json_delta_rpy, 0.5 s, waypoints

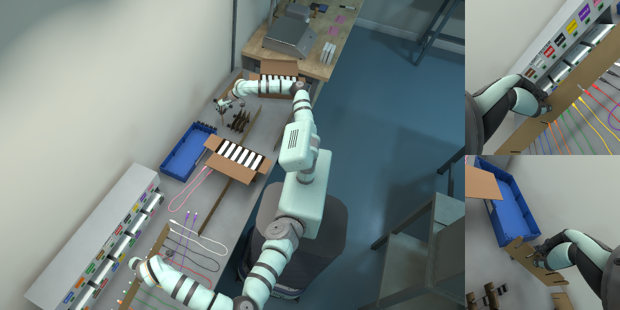R 531 -438 129, 5 3 -100, 93 36 5, 0, tips 13 34 105, 20 45 105, 5 46 105. L 516 482 243, 0 0 -100, -99 10 0, 0, tips 13 -33 104, 20 -45 106, 5 -44 106. Base. Camera 156 661 1348, 15 -56 -81, -95 -31 3

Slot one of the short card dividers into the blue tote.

{"right": {"position": {"x": 40.8, "y": 51.2, "z": -2.9}, "rotation": {"roll": -0.5, "pitch": -0.1, "yaw": 34.3}, "thumb": {"thumb_x": 1.0, "thumb_y": 9.3, "thumb_z": -3.0}, "index": {"index_x": -1.2, "index_y": -4.5, "index_z": -1.6}, "middle": {"middle_x": -0.9, "middle_y": -4.6, "middle_z": -2.1}}, "left": {"position": {"x": 0.2, "y": 0.0, "z": 0.0}, "rotation": {"roll": -0.1, "pitch": 0.0, "yaw": 0.0}, "thumb": {"thumb_x": -0.4, "thumb_y": -7.8, "thumb_z": -3.4}, "index": {"index_x": -0.5, "index_y": 3.1, "index_z": -1.5}, "middle": {"middle_x": -0.4, "middle_y": 4.8, "middle_z": -2.2}}}
